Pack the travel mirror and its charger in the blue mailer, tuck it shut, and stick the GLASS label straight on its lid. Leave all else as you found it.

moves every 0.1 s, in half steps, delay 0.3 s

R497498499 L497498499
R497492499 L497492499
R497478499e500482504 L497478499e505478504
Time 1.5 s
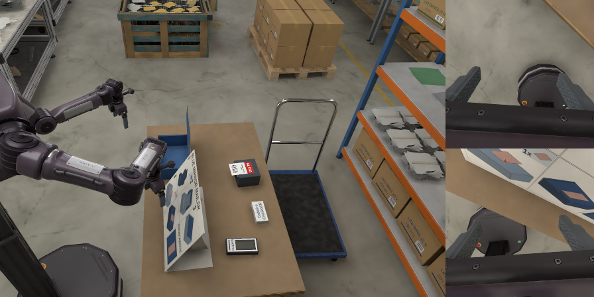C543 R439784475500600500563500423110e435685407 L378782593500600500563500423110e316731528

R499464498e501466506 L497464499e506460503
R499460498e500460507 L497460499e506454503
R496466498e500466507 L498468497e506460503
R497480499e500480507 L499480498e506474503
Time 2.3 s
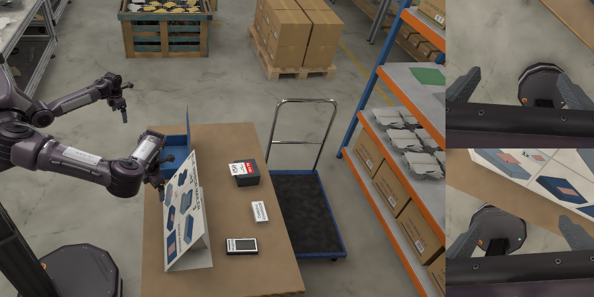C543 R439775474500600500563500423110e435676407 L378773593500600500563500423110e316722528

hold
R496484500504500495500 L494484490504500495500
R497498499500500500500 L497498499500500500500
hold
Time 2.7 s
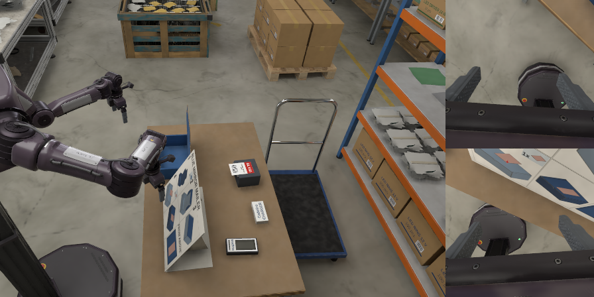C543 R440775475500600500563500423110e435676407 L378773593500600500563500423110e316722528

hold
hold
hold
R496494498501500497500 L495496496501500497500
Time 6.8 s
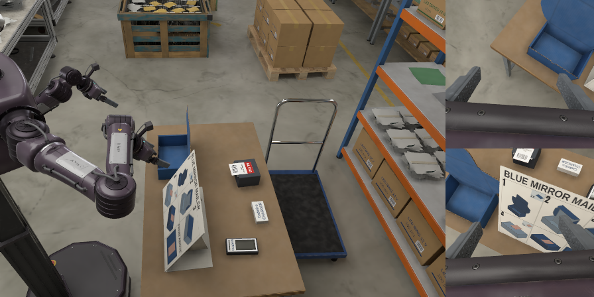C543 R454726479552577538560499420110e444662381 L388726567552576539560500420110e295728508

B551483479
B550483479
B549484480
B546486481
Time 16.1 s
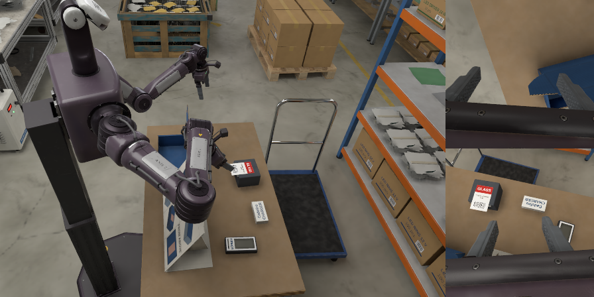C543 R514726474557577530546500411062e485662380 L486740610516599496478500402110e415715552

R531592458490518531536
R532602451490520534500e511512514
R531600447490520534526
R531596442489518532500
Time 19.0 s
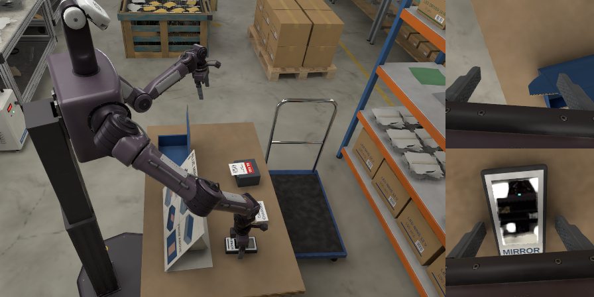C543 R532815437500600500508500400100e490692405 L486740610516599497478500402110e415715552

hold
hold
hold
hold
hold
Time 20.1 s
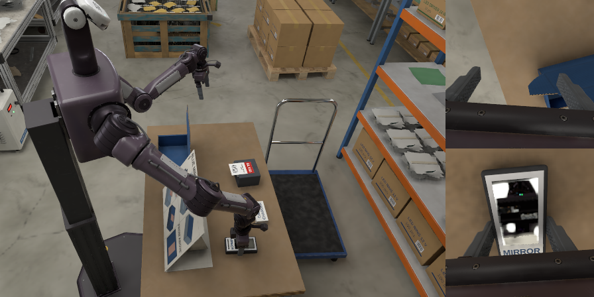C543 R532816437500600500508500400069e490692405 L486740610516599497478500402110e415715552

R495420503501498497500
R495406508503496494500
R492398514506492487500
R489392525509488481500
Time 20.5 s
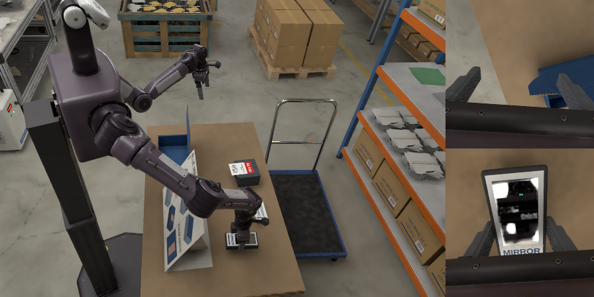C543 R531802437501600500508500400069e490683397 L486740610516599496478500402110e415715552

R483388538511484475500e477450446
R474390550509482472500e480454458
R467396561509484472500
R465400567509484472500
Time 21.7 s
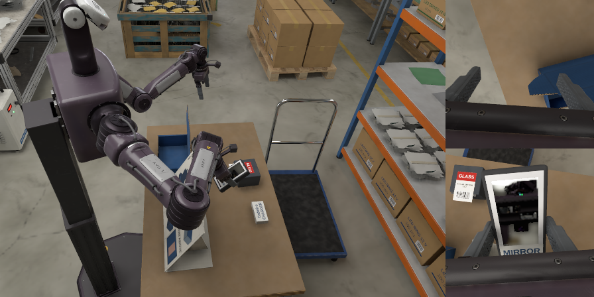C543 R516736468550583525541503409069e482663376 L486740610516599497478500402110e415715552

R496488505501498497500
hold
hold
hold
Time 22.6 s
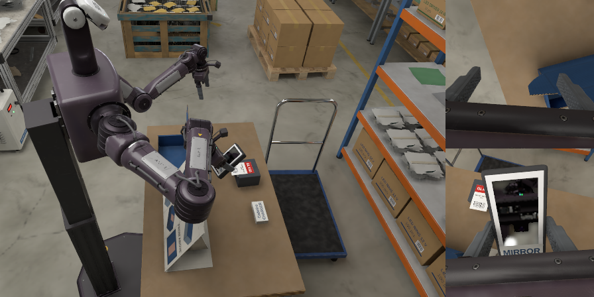C543 R513726474557577529546500411069e485662380 L486740610516599497478500402110e415715552

B506498459
B508498450
B510499442
B511498436
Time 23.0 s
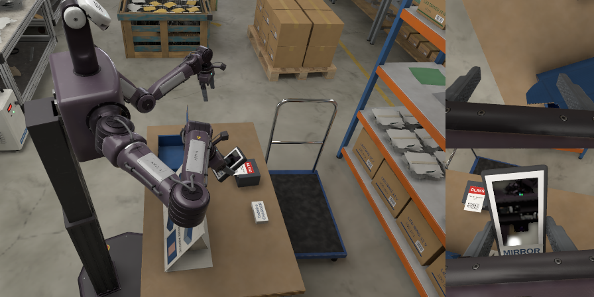C543 R515726468559577526541500409069e481662375 L495740605516599495473500404110e421715551

B512498430
B512498426
B513497423
B513497422
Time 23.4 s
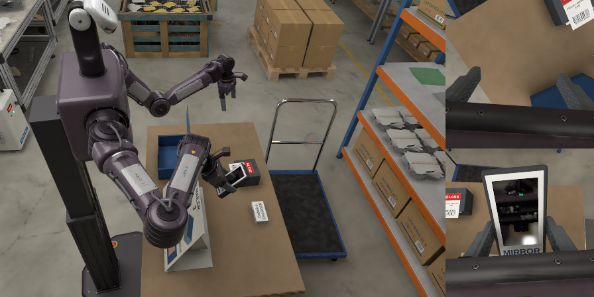C543 R517726446562577516525500403069e468662361 L521740585515599493457500410110e439715545

B513497422
B512497424
B512498428
B511498432
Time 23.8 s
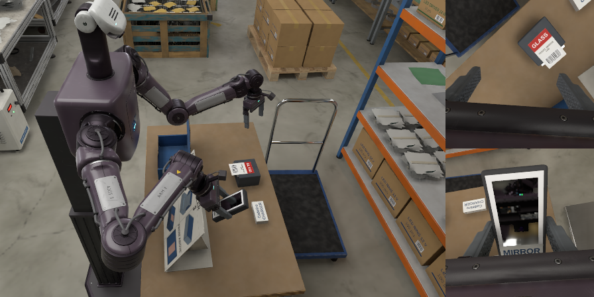C543 R513726418564577501501500400069e445662346 L550740551512599490437500422110e460715532

B510498438
B509498446
B508499455
B506499463
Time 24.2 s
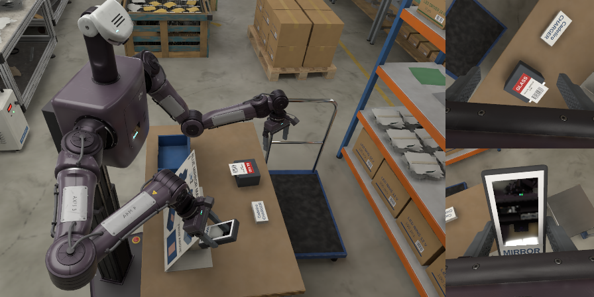C543 R502726389562577485477500403069e416662336 L571740510509599487420500440110e480715511

B504499473
B503500484
hold
hold
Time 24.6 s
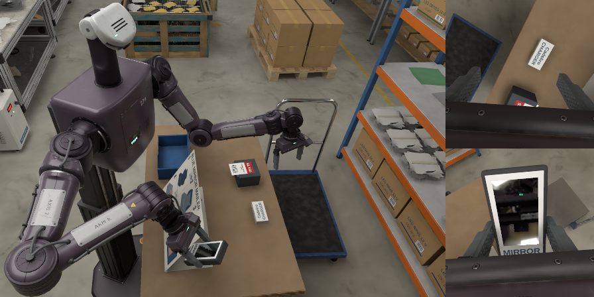C543 R495726377560577478465500406069e405662335 L577740488508599486413500451110e487715503

hold
hold
hold
L496502500500500500497
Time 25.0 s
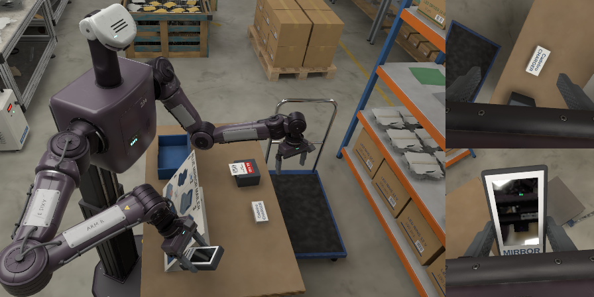C543 R492726374559577476462500407069e402662334 L578740483508599486412500453110e488715500

L487524505500504500500
L474552511499510498491
L461582516497516499500
L451604520497520499493
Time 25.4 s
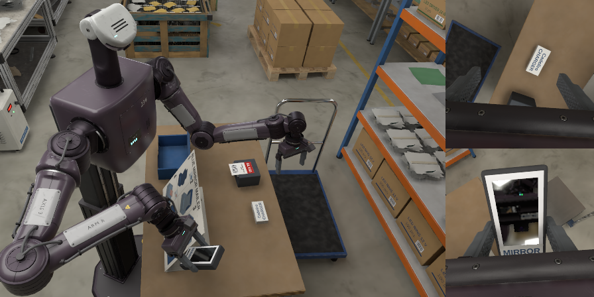C543 R493726374559577476462500407069e402662334 L578740483507599486412500453110e488715500

L446614518497522499500
L446616518496524498494
L446616518496524498500
L448612519497520499497
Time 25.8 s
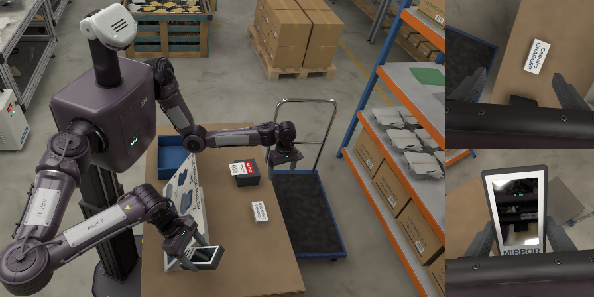C543 R493726374559577476462500407069e402662334 L569761486506598483406500465094e474723500

L458590515497516499500
L470564513497512499500
L483534507
L493510504500502500500
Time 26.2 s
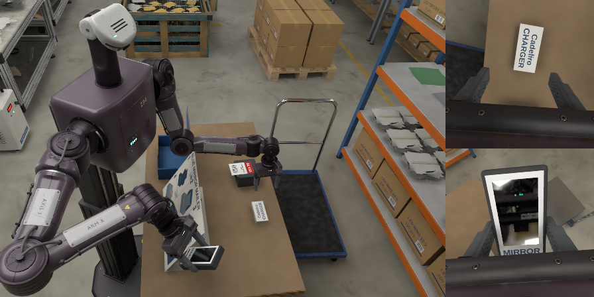C543 R493726374559577476462500407069e403662334 L559783489504598481402500480085e466726500

hold
hold
hold
hold
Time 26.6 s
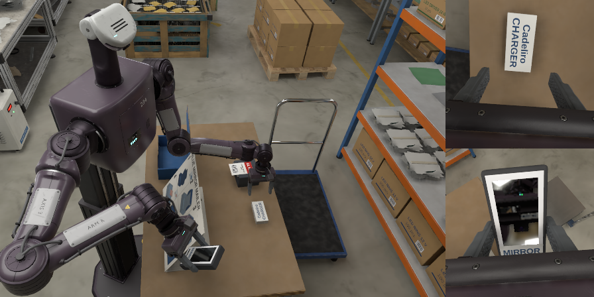C543 R493726374559577476462500407069e403662334 L555793491503598479401500486085e464727501

hold
L498496501
hold
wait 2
L500520493
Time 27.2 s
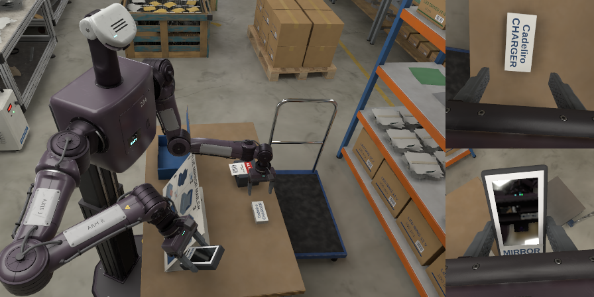C543 R493726374559577476462500407069e403662334 L555792491503598479401500486085e464727501

L504544484
L506562475
L506570471
L504564472
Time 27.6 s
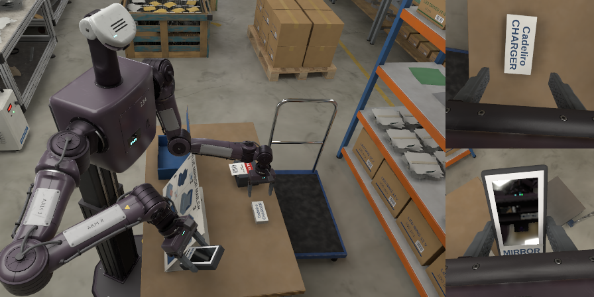C543 R493726374559577476462500407069e403662334 L555795489503598479401500486085e464727501

L503552477
L502538483
L500526488501500497461
L497512495
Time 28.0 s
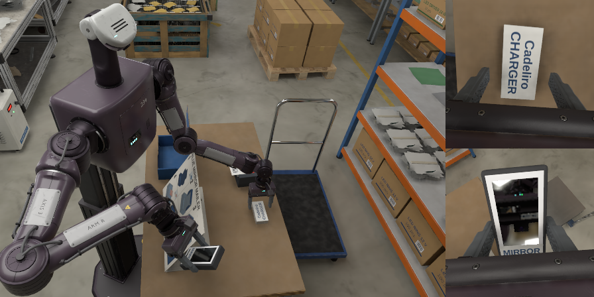C543 R493726374559577476462500407069e403662334 L557810483502598479401499486085e470725502

L497502499
L498498501
hold
hold
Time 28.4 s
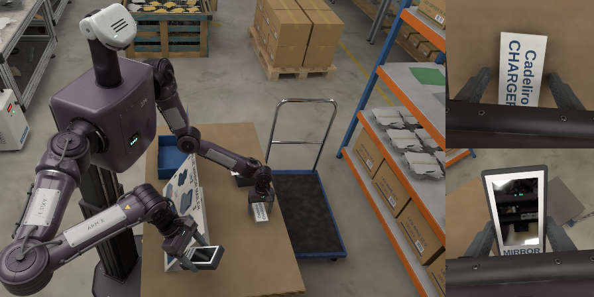C543 R493726374559577476462500407069e403662334 L557815481503598480401501486085e473724502

hold
hold
L499494503
L498470501
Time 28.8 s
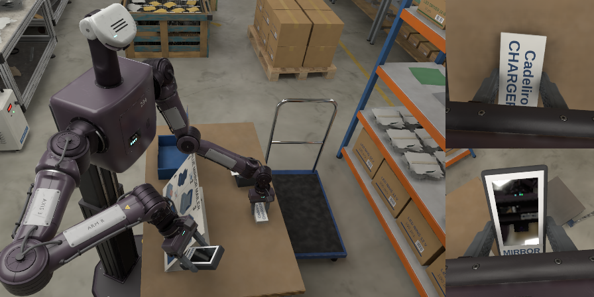C543 R493726374559577476462500407069e403662334 L557815480503598480401501486053e473724502

L498442501498498501500
L496418500499494503500
L496400500500486504500
L492388498501470509500
L486382496499454514500
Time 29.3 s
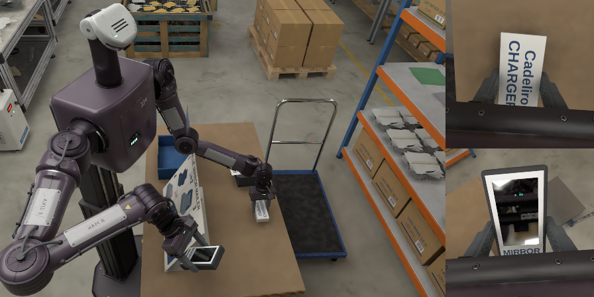C543 R493726374559577476462500407069e403662334 L557809480503598479401500485053e470725501

L480378493497446511500
L472376491496446505500
L462378490495452496500
L457380490492458486500e454514525
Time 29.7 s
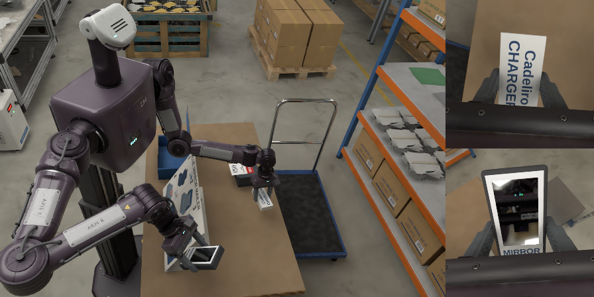C543 R493726374559577476462500407069e403662334 L556785480502598480407495464053e464726498

L454384492487458478500e443514534
L452386493484456470500e431510541
L452390498480456463500e420506554
L454398501477458458500e425502577
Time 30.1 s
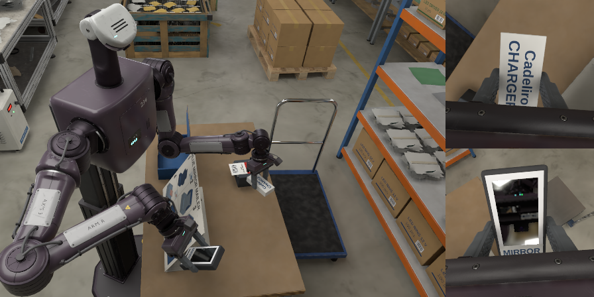C543 R493726374559577476462500407069e403662334 L549758478514597478426496433053e454729500

L463418501480466463500e450496592
L473440502485476474500e481492597
L487470501492486486500e498492559
Le500498516
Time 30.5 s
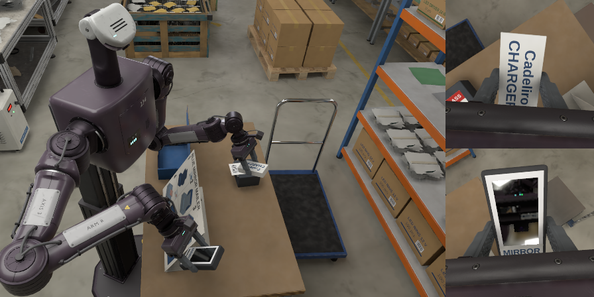C543 R492726374559577476462500407069e403662334 L538734476547585475452501412053e437730513

L500500500
hold
hold
B494501500
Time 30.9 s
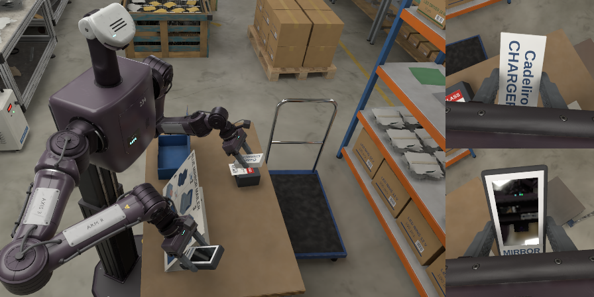C543 R493726374559577476462500407069e403662334 L535726476560577476463500407053e435729528

B484503500
L494496506 B472504500
B462506500
B453507500
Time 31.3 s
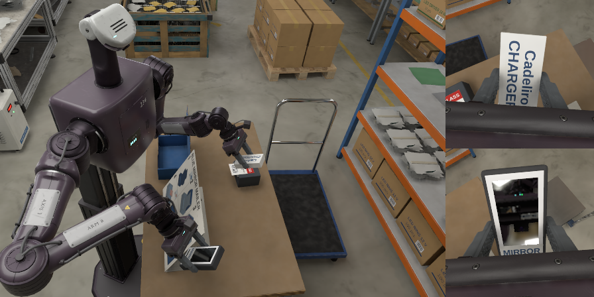C543 R492726374559577476462500407069e402662335 L535727476560577476463501407053e434729528

B445508500
B440509500
B437510500
B437510500
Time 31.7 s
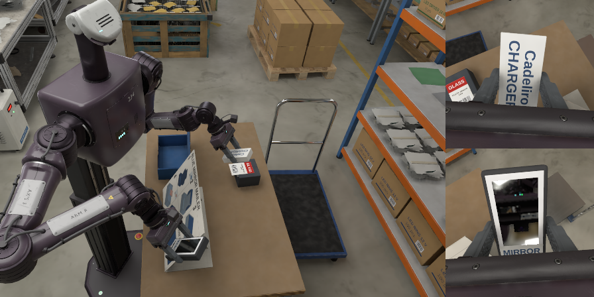C543 R478726383559577476462500407069e388662343 L520726485560577476463500407053e420728537

B438509500
B440509500
B445508500
B453507500
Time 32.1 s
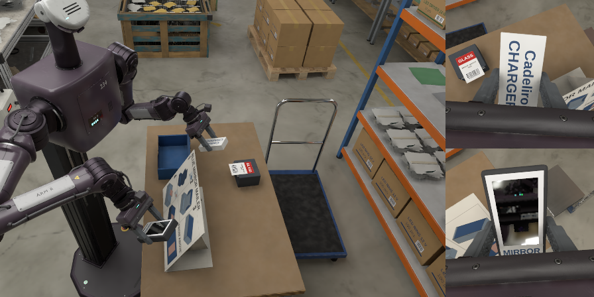C543 R454726397560577476462500407069e364662357 L496726499560577476462501407053e397729551

B461506500
B471505500
B482503500
B492502501
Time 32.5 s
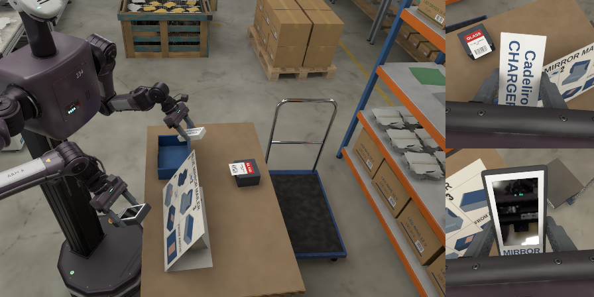C543 R432726410560576476462500407069e343662370 L475726512560576476463500407053e376729563

B496505508
B492511520
B484519535
B476527548
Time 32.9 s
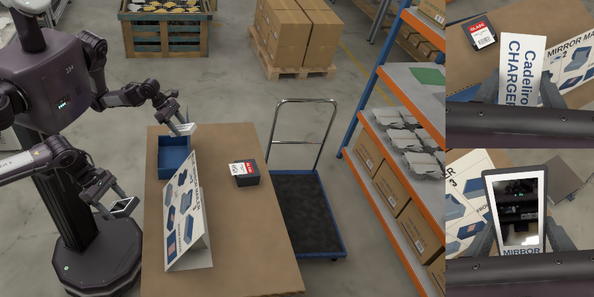C543 R425726415560576476462500407069e336662375 L467726517560576476463500407053e368729567

B471533559
B467537566
B466538570
B465538571
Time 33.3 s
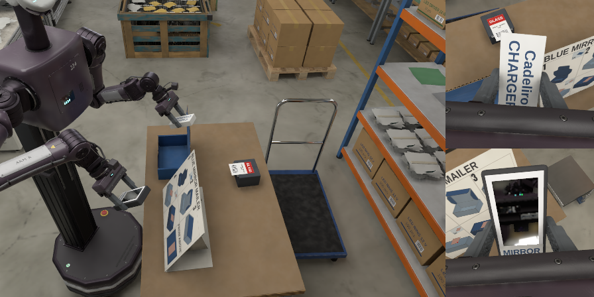C543 R433727436562577484474500403069e351662390 L462726543562577484474501403053e352729584

B467537569
B470534564
B474530555
B479524544
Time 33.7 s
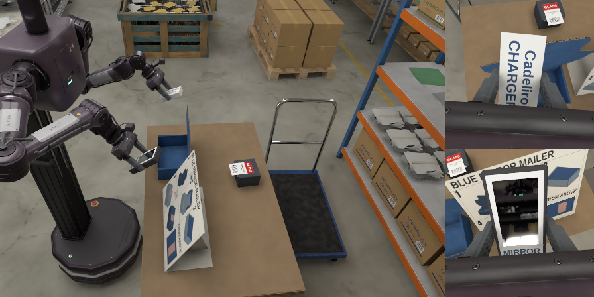C543 R436726475564577495493499400069e363662409 L445726585564577495493500400053e334729603

B485517531
B492509516
hold
hold
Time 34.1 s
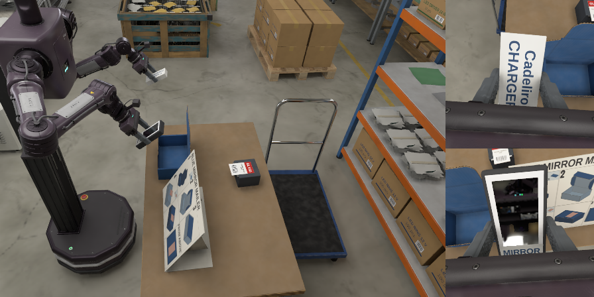C543 R434726509564577506510499400069e373662431 L424726619564577506510500400053e312729617

hold
hold
hold
hold
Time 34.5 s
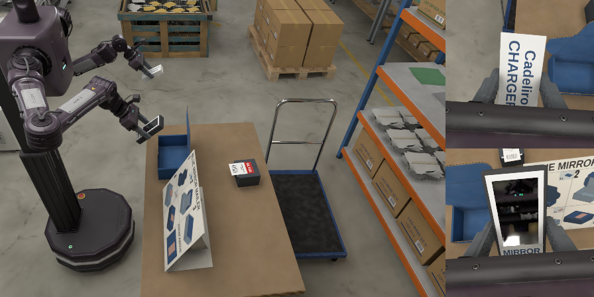C543 R433726513564577508512500401069e374662435 L420726623564577508513500401053e308729620

hold
hold
hold
hold
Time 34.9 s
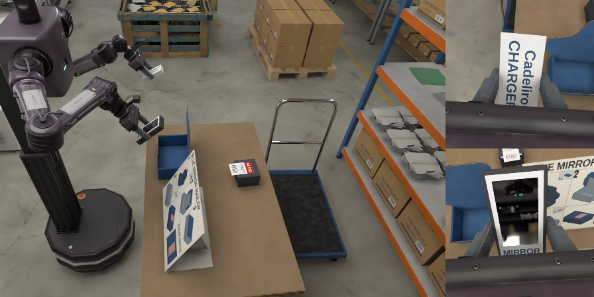C543 R433726514564577508513500401069e375662435 L420726623564577508513500401053e308729619

R488522500500500504500 L489524497500500504500
R479550501499500510500 L479552496499500510500
R470580501497500515500 L471580494497500515500
R466602501497500518500 L465602488496500521500
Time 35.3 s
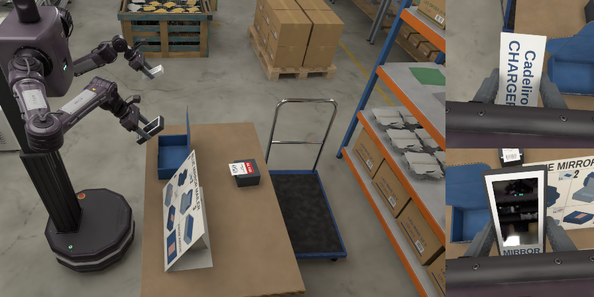C543 R434726513564577508513500401069e374662435 L421726623564577509513501401053e308729619

R462614499497500523500 L464616486497500523500
R461616497497500523500e513530513 L462618487497500523500
R462614499499500522500e515530517 L460616487496500521500
R463608501499500522500e517534520 L462608487496500521500
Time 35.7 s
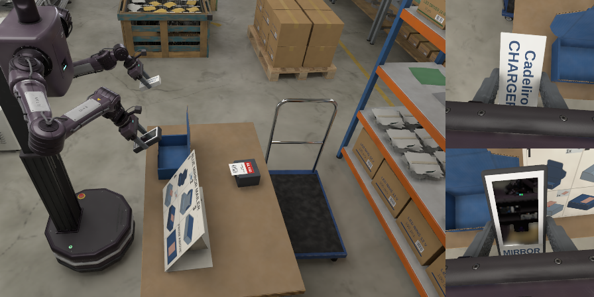C543 R428743513555583506512500401069e375667436 L415743621554584507513500401053e301727614

R468586500498500517500e514530520 L469586490497500518500
R477560500498500513500 L478560494498500513500
R487530501 L486532499
hold
